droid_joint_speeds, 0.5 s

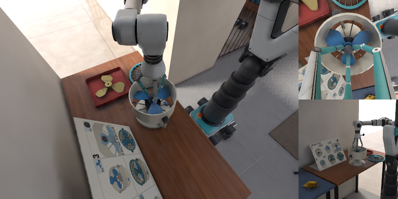R joints 83 42 -84 99 -96 91 109, 500 -119 920, -1 0 -100, -62 78 0, 34, tips 0 -24 199, 20 11 199, -20 11 199. Torso joints 363. Camera 680 168 1414, -26 -47 -84, -86 51 -2

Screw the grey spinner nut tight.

[0.05, 0.00, -0.07, 0.00, 0.02, -0.03, -2.08, 0.79, 0.000, 0.000, 0.000, 0.004, 0.003, 0.001, -0.002, 0.001, 0.001, 0.000]
